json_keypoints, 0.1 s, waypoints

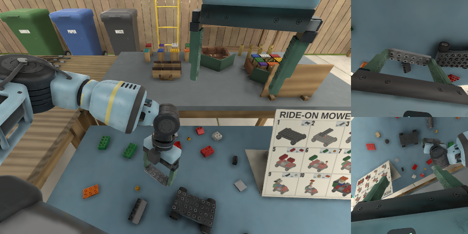R 432 18 1180, 0 0 -100, 0 100 0, 110. L 413 168 812, -28 8 -96, -29 -96 1, 95. Base. Head 20 43. Camera 199 28 1297, 69 25 -68, 34 -94 0
{"right": {"points": [431.7, 17.8, 1299.8, 431.8, -47.2, 1179.8, 431.7, 82.8, 1179.8]}, "left": {"points": [446.5, 158.7, 926.7, 396.5, 112.8, 812.3, 429.2, 222.8, 811.4]}, "base": [0.0, 0.0, 0.000], "head": [0.346, 0.751]}

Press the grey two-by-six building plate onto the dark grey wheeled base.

{"right": {"points": [431.1, 17.5, 1300.4, 431.1, -47.4, 1180.4, 431.1, 82.6, 1180.4]}, "left": {"points": [410.9, 87.8, 957.7, 346.9, 91.1, 843.4, 437.3, 145.0, 842.9]}, "base": [0.5, 0.5, 0.000]}
